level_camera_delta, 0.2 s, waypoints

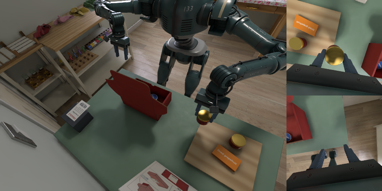R -209 544 723, -12 98 -17, -84 0 55, 60. L 187 575 293, -13 98 -17, -83 -1 56, 53. Base. Camera 704, -11 80 59, 99 14 0

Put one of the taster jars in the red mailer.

R500500500 L444496532500500500497 B500500500
